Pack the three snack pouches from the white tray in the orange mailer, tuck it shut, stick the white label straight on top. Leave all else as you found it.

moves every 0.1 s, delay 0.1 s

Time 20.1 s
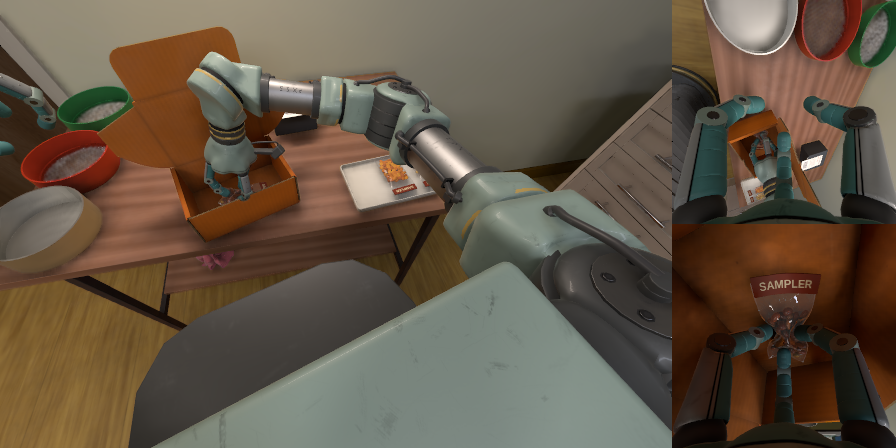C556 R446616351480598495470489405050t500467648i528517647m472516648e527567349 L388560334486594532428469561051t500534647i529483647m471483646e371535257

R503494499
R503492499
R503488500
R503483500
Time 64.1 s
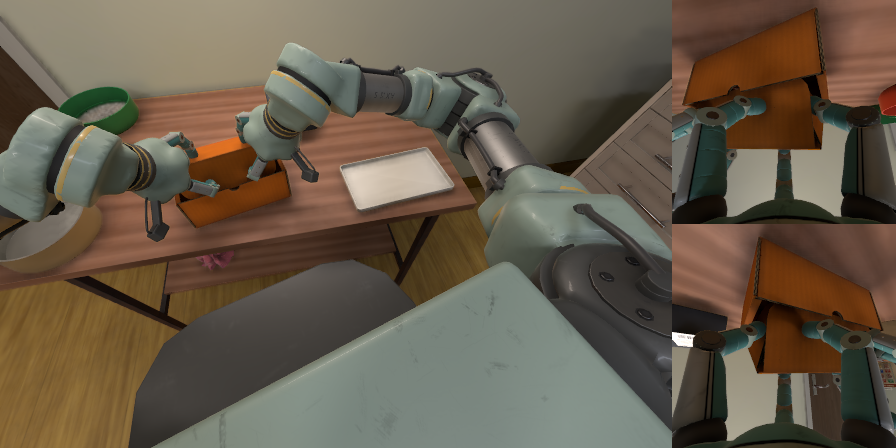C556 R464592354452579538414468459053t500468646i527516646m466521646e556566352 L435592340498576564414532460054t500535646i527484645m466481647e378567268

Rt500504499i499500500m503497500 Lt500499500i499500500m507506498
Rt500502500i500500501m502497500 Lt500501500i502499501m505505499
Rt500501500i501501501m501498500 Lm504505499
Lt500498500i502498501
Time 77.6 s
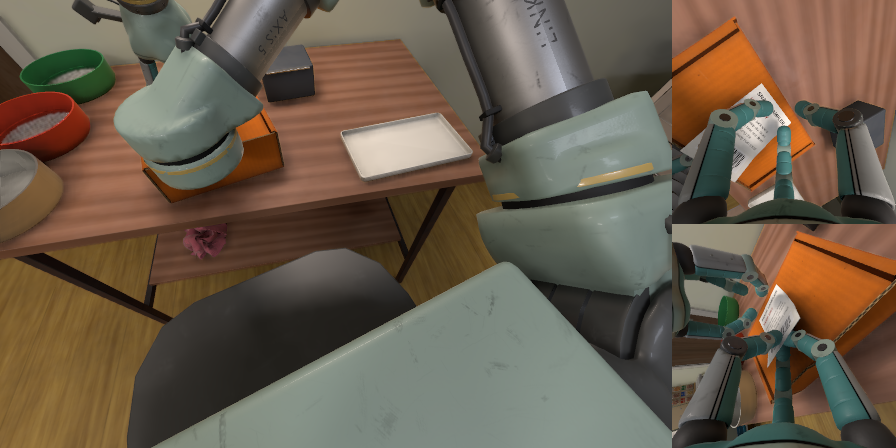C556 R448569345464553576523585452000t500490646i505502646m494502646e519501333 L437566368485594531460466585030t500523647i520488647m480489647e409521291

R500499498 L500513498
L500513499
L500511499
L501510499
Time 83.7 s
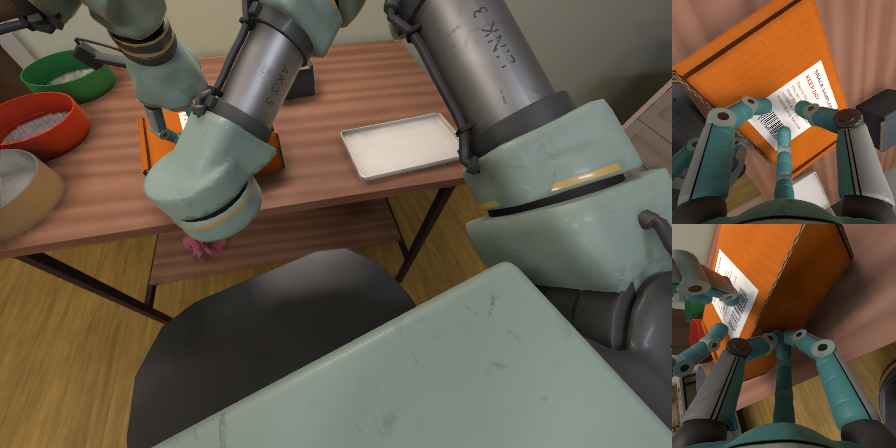C556 R454585334468564570527577442000t500492647i506503648m494503648e513509335 L444571347485594532460465585033t500523647i522488647m479487647e398522284

Ri493496496m507496496 L499490517i500496500m500497500
L493488538i499500499m500501499
Ri494496496 L488492553i498504499m501504499
Rm506496496 L486498559i498505499m501504499
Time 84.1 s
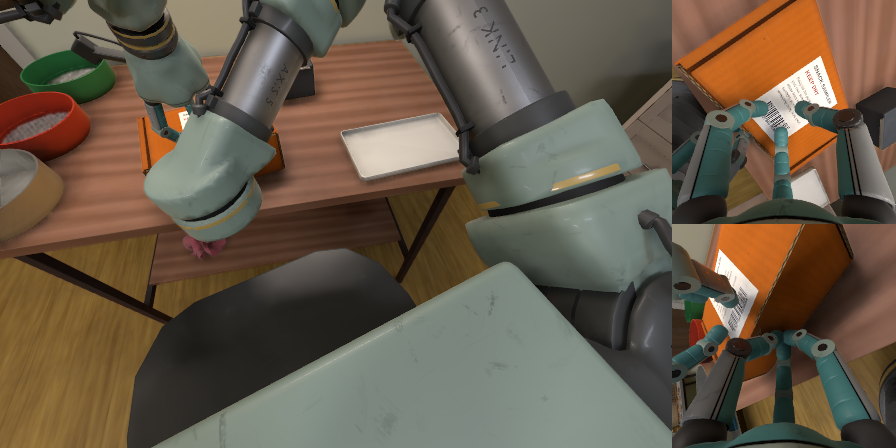C556 R454585334468564570527577442000t500492647i506503648m494503648e513509335 L444569353486594531460466585034t500523647i522484647m479485647e403521287

L488505549
L491509535
L495508517m500501500
L499505504
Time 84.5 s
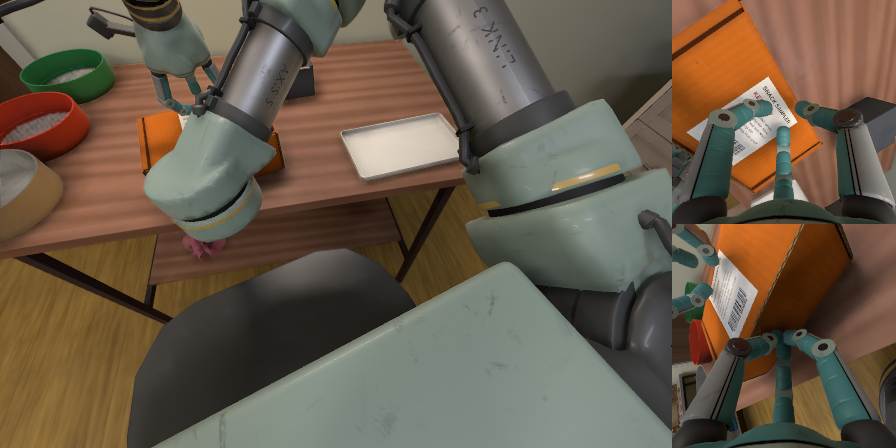C556 R454585333468564570527577442000t500492647i506503648m494503647e513509335 L440570367486594530460467585030t500523647i520488647m480488647e409523292

L504502491e495507500
L509502481
L513502472
L516502466
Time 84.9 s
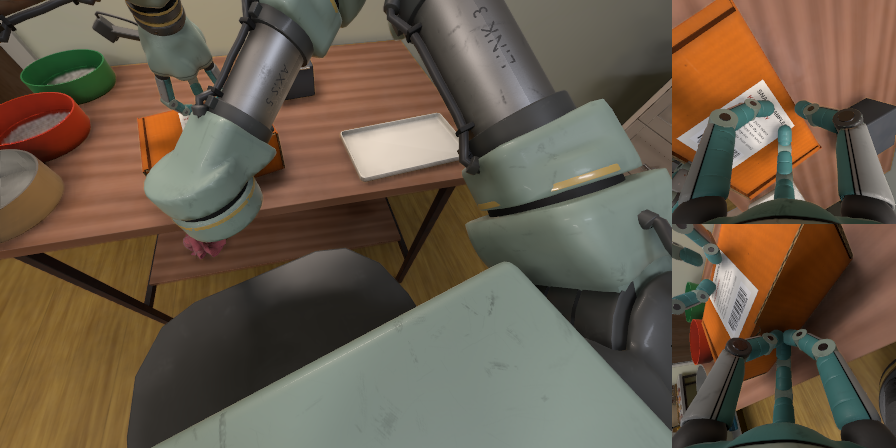C556 R454585334467564570527577442000t500492647i506503648m494503647e513509335 L441571366485594531460466585028t500523647i519490646m481490646e407524291

L517502462m499497501
Rt500503498i495497497m505496497 L518501461i501497501
L517501464
L515501468i502497501m498496501
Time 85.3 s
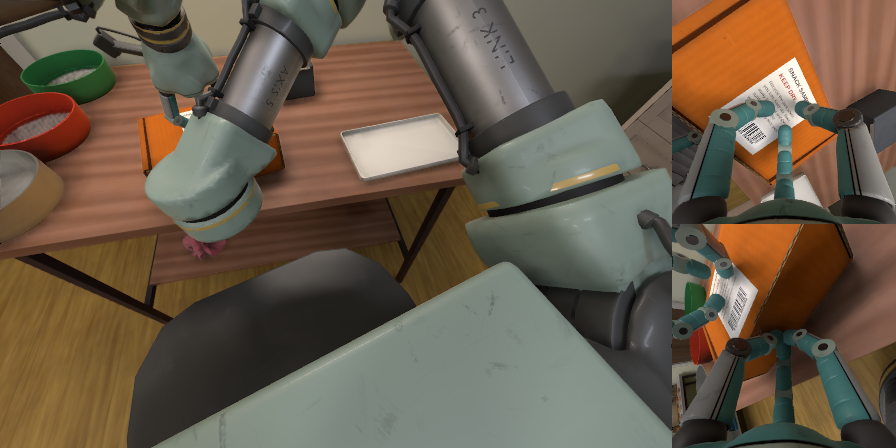C556 R454585334467564570527577442000t500491647i506502648m494503647e513509335 L446572355485594532460465585028t500523647i519490646m481490646e403523288

Ri495497496 L511501475
L508501482i502497501
hold
Ri495497497 Lm498496501
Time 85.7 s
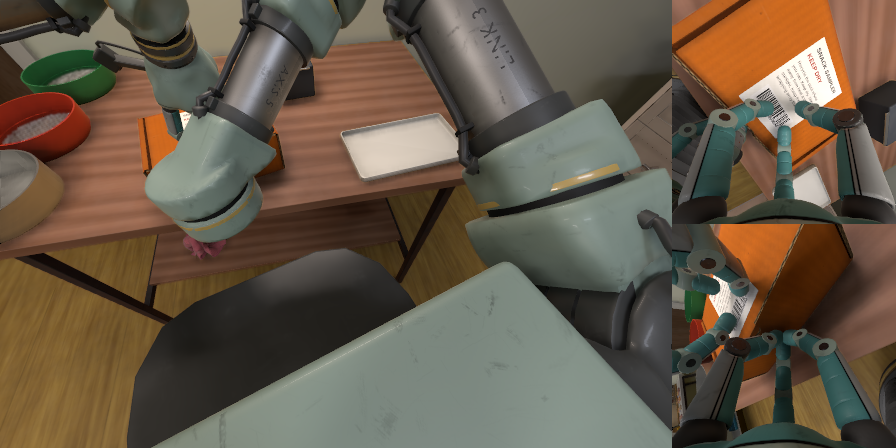C556 R454585334468564570527577442000t500491647i507502647m494503647e513509335 L449572348485594532460465585029t500523647i520489646m480489646e402523287

Li502497501
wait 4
R500498498
Li502496501
hold
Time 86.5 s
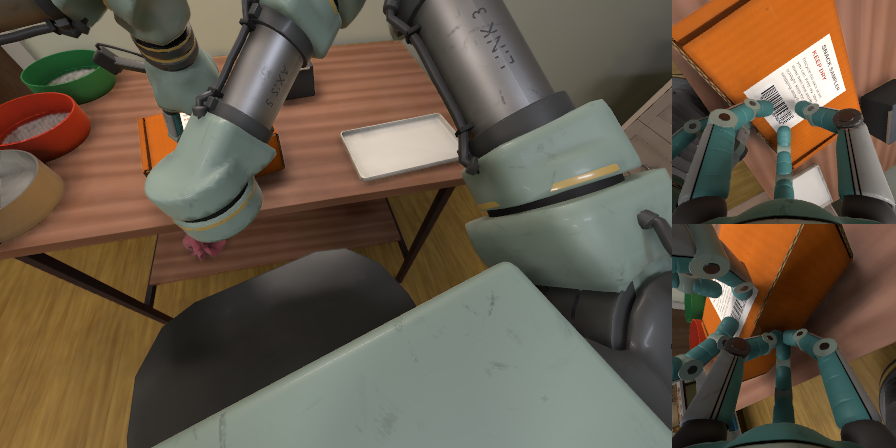C556 R454585333468564570527577442000t500491647i507502647m494503647e513509335 L450572347485594531460466585030t500523647i520489646m480489646e402523287

hold
Li502497502
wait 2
R508492498498500500500t500501499i497498498m503498498 L500491499t500509500i511492501m490492501
R518484498496500499500t500492500i507504500m493504499 L495481499t500517500i520486500m480487500
R534469503493500497500t500482500i518510500m482510500 L478469494t500518500i525484499m476486499
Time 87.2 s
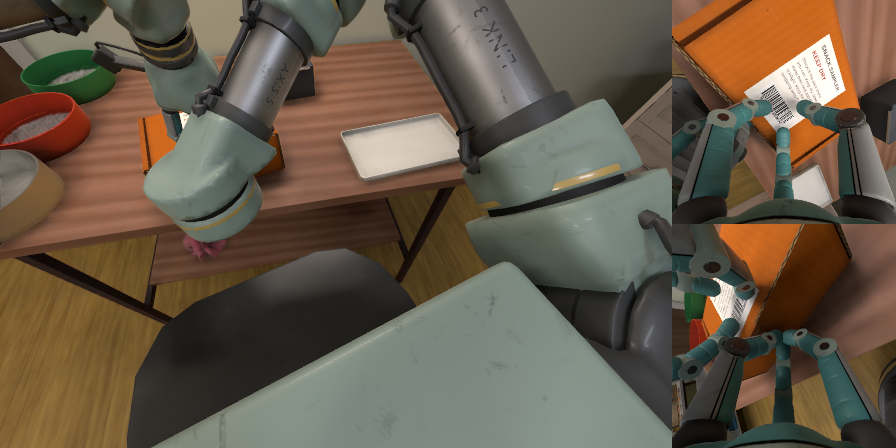C556 R455583333468565569527576441002t500489646i508503647m493503647e515508336 L449570347485594531460466585050t500532647i529482648m471481647e403521287

R548458510489500495500t500480500i521512500m479512500e579478512 L459462487i512494499m489495499
R557449522487500493500i515509500 L441462479i501501499m499501500
R560446530485500493500m492505500 L431465474i496504500
R560446536484500493500m498502500 L426468472m503503500
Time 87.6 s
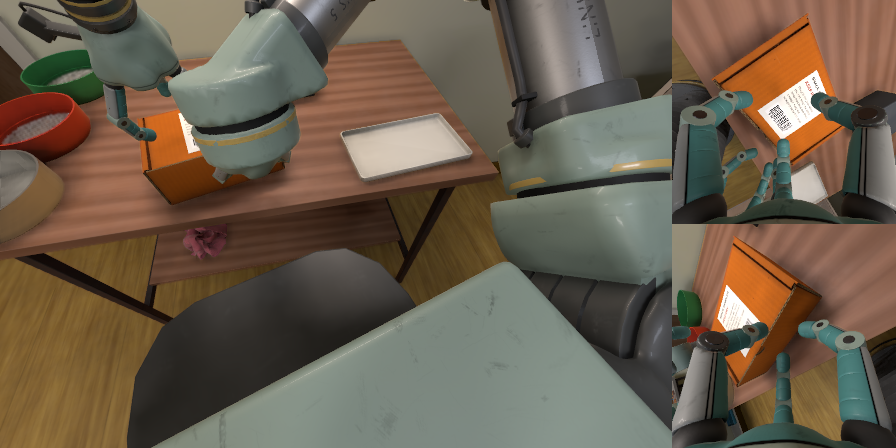C556 R471570338473575560532566432045t500470646i527514647m473514647e542501339 L434559343485594531460466585073t500543647i539477647m461477647e392515276

R556448537484500493500 L428470472
R547457531487499494500i500501500 L440475476
R536467522490499496500i499501500m501500500 L455481482
R522480512 L473489489
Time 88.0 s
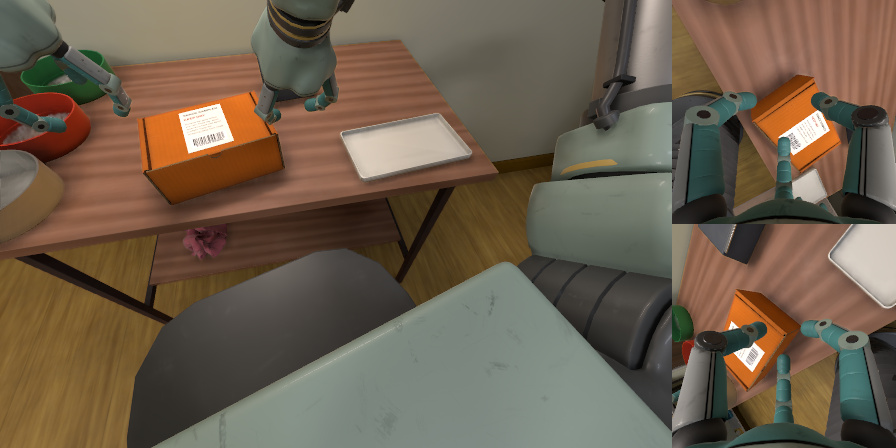C556 R487556349477585547536552423046t500469646i527515647m473515647e568501336 L413551335486594531460466585070t500543647i537478647m463479647e382513262

hold
R504496502
L499498498500500500500
hold
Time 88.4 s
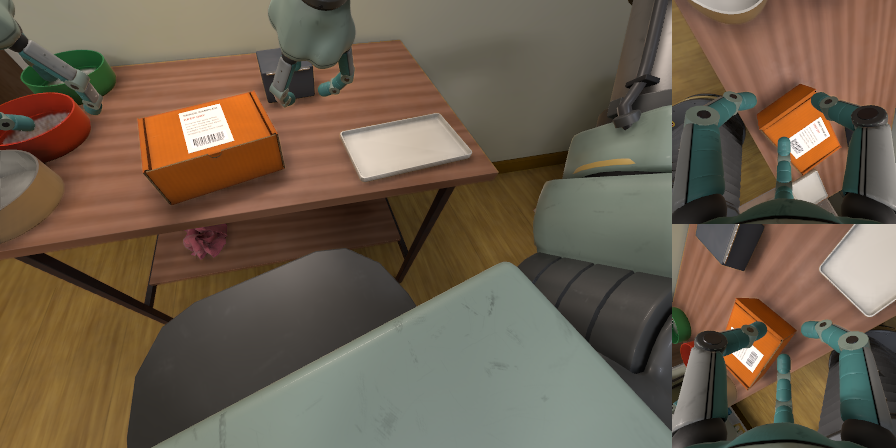C556 R490554350478586545537550422045t500469646i527516647m474515647e572501335 L410550334486594531460466585070t500543647i537478647m463479647e380512259

hold
hold
hold
hold
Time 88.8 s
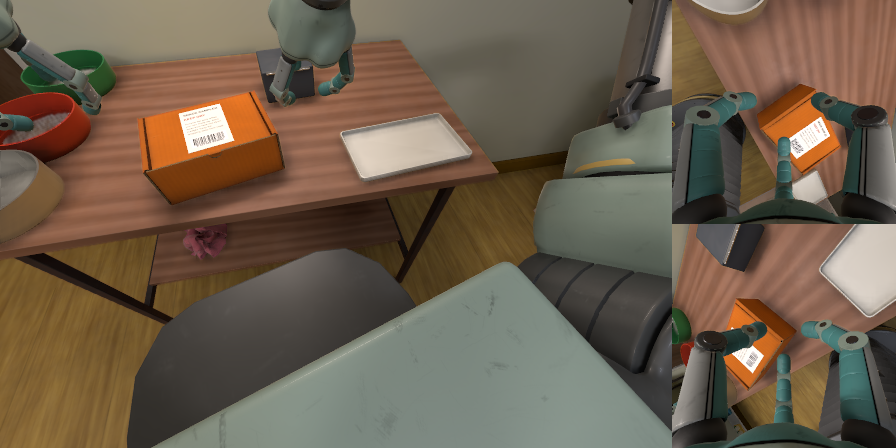C556 R490554350478586545537550422045t500469646i527516647m474515647e572501335 L410550334486594531460466585070t500543647i537478647m463479647e380512259

hold
hold
hold
hold
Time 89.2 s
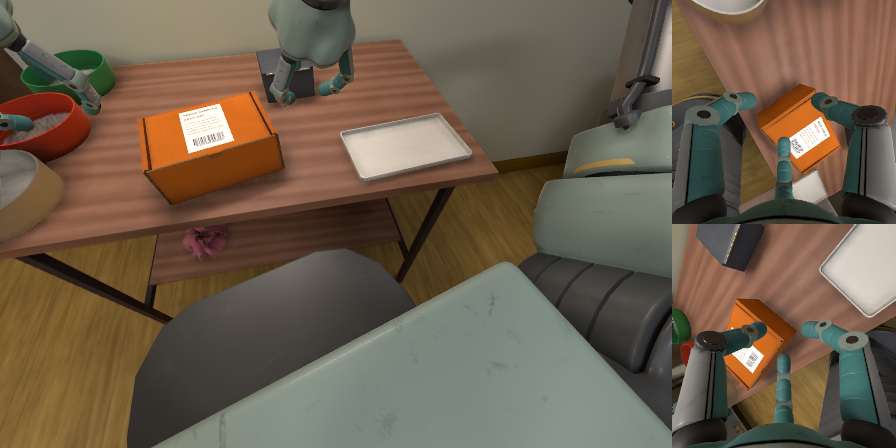C556 R490554350478586545537550422045t500469646i527516647m474515647e572501335 L410550334486594531460466585070t500543647i537478647m463479647e380512259

done
